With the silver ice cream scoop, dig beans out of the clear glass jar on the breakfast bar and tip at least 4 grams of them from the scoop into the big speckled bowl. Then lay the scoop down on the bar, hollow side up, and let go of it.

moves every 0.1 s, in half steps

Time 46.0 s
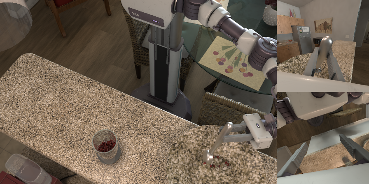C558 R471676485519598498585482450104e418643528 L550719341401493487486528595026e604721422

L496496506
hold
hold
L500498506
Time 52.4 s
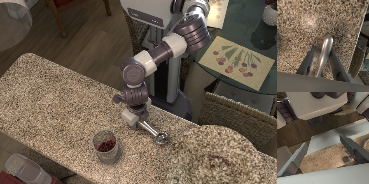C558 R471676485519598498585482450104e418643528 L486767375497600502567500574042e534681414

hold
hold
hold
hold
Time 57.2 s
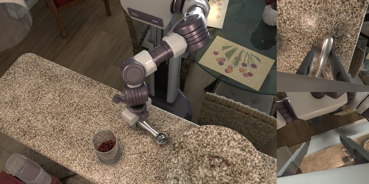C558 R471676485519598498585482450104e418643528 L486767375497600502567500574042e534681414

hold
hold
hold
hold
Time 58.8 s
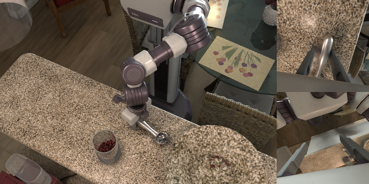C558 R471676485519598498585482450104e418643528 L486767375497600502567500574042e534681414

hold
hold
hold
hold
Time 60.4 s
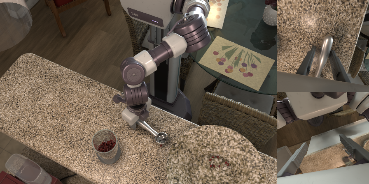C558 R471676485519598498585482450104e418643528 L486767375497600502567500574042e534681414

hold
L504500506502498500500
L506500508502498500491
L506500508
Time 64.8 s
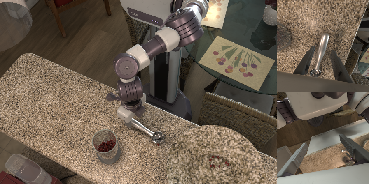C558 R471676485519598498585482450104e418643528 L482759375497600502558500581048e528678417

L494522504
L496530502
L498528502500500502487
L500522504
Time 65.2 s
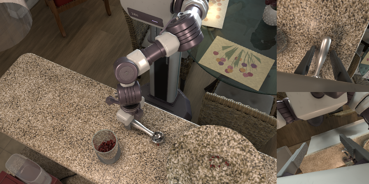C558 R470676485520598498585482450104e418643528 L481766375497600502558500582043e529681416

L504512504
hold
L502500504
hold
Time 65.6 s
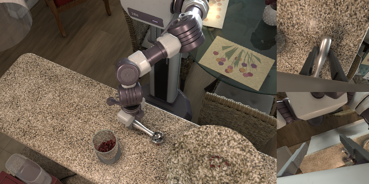C558 R471676485519598498585482450104e418643528 L481767375497600502557501582035e530682415

L500500502500500500465
hold
hold
L502498504
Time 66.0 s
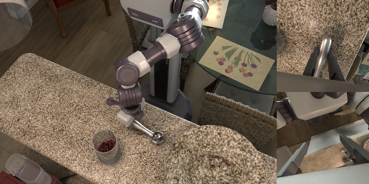C558 R470676485520598498585482450104e418643528 L481767375497600502557500582027e529682415

hold
hold
hold
hold
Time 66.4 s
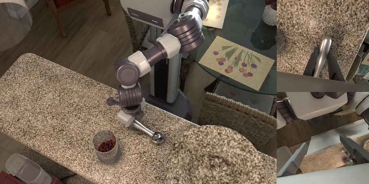C558 R471676485519598498585482450104e418643528 L481767375497600502557501582026e530682415

L490476500500498506500
L480452496502496514500
L470430493502494524500
L462416491503494532500
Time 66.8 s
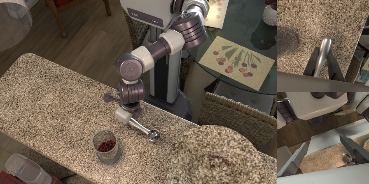C558 R470676485520598498585482450104e418643528 L476756373483599503554507584026e532680416

L462412491507494534500
L464414491507494534500
L464416489507494534500
L464418489509494534500
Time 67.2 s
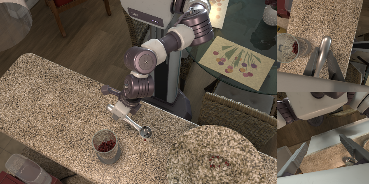C558 R471676485519598498585482450104e418643528 L467737370458591507548515587026e537677416

L466418489509496534500
L468418487507496536500
L470418487507494536500
L472418488509494534500
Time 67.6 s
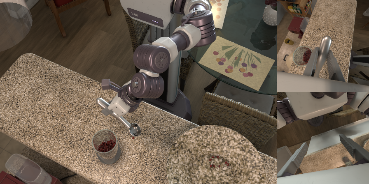C558 R471676485519598498585482450104e418643528 L460720367436576511539520590026e540677416

L474418486509496534500
L474422486509496534500e478516494
L474426484509496534500
L474430482511496534500
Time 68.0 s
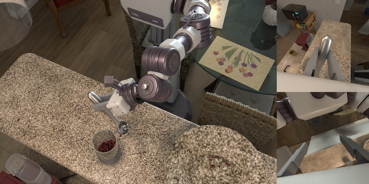C558 R471676485519598498585482450104e418643528 L455703362419556514532522592026e537680415

L478444480511498534500
L480458478511498536500
L482476476513498534500
L486494474515498532500
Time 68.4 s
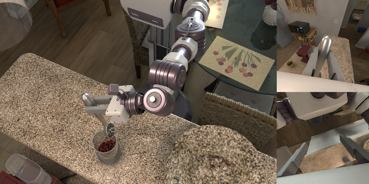C558 R471676485519598498585482450104e418643528 L450695356407533518525520595026e533687412

L488512480514500526500
L492522488510500516500e476546488
L496514498506500508500e482526496
L500504508e490512498
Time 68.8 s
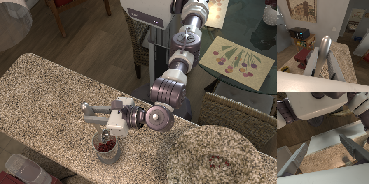C558 R471676484519598498585482450104e418643528 L449699352404521520523516596026e530695409

Le496504500
hold
hold
L502500506
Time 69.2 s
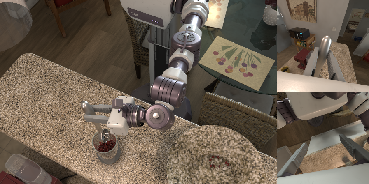C558 R471676485519598498585482450104e418643528 L449699353404521520523516596026e530695409

hold
hold
hold
L500512508502502502500
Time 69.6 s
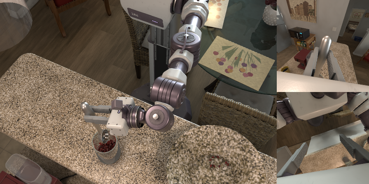C558 R471676485519598498585482450104e418643528 L449699352404521520523516596026e530695409

L500530506504502506500
L500550504508502510500
L500560500512502510500
L498562498512502510500e486554492
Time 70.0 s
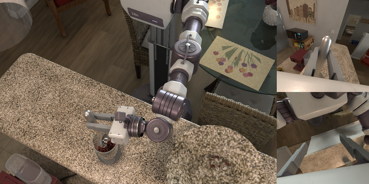C558 R471676485519598498585482450104e418643528 L448710351404513523524511596026e530703407

L498556498512500508500
L500544500510500506500
L502530504506500504500e510536492
L504520506504498502500
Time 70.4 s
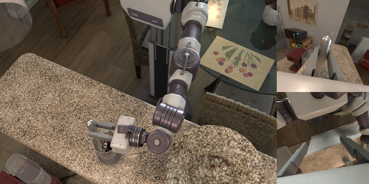C558 R470676485520598498585482450104e418643528 L448720350403507524524505597026e530712405

L506516504504498502500
L506510502504498502500
L502510504
L500508504502498500500
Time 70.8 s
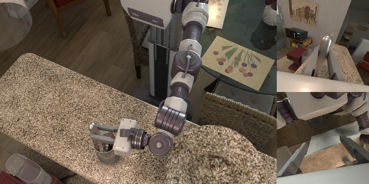C558 R471676485519598498585482450104e418643528 L449723348403506522523503597026e531715405

L500508506502498500500
L502506506502498500500
L504506506502500500500
L502506504502500502500
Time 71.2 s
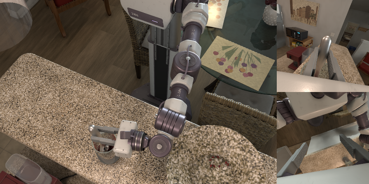C558 R471676485519598498585482450104e418643528 L449724348403506522522502597026e531716405

L500506504502498502500
L502506504504498500500
L502506504
L502508504502498500500
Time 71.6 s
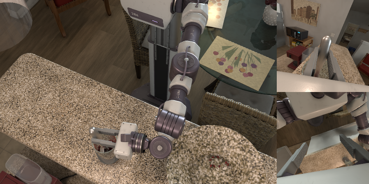C558 R471676485519598498585482450104e418643528 L449726347402505521521499598026e530717405

L502506506502496500500
L502502506502498498500
L502502506500500496500
L502500508498500494500
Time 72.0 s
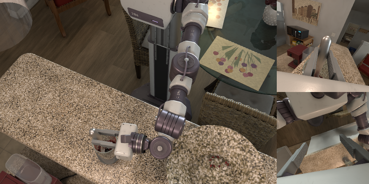C558 R471676485519598498585482450104e418643528 L449727346402506520520498598026e530718405

L502500508498498494500
L502500508498498494500
L504500510498500494500
L504500508498500494500
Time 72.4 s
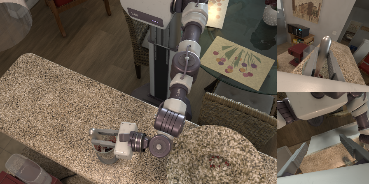C558 R471676485519598498585482450104e418643528 L449728346403511519519499598026e531716405

L504500508498500494500
L504498508498500494500
L504500508498500494500
L502500510498500494500
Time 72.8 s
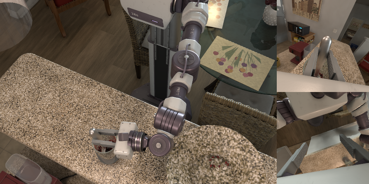C558 R471676485519598498585482450104e418643528 L449728346403515519520499598026e531715405

L502500510498500494500
L502500508498500494500
L502500508498502494500
L502502510498502492500
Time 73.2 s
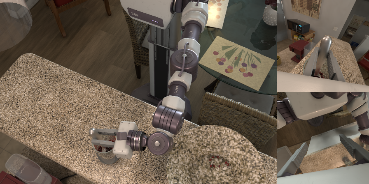C558 R471676485519598498585482450104e418643528 L449728347404519520520499598026e530714405

L500502510498500492500
L500500510496500492500
L500500510496500492500
L500500510498500492500
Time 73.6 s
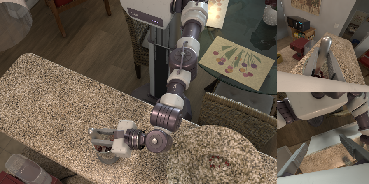C558 R471676485519598498585482450104e418643528 L449729347405525520520500598026e529712406

L500502510498500490500
L500500510496500492500
L500500510498500494500
hold
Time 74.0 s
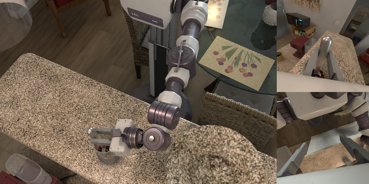C558 R471676485519598498585482450104e418643528 L448729347407530520521500598026e528710406

L502498508
hold
hold
hold
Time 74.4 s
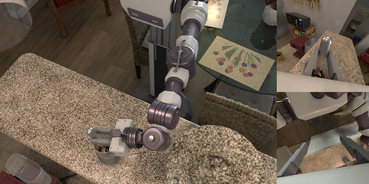C558 R471676485519598498585482450104e418643528 L448729347407530520521500598026e528710406

hold
hold
hold
hold
